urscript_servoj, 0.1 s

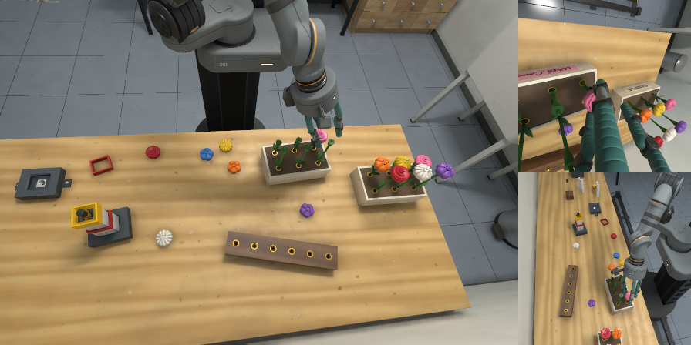R joints 56 -104 24 113 27 26 148, 401 244 144, 11 43 -90, -72 66 23, 56. Torso joints 711. Base. Camera 764 -32 730, -40 12 -91, 10 99 9
servoj([0.9823, -1.8234, 0.4194, 1.9806, 0.4646, 0.4480, 2.5853])
rq_move(143)
set_torso([0.711])
set_base([0.000, 0.000, 0.0000])

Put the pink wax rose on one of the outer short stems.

servoj([0.9818, -1.8239, 0.4187, 1.9807, 0.4633, 0.4473, 2.5873])
rq_move(133)
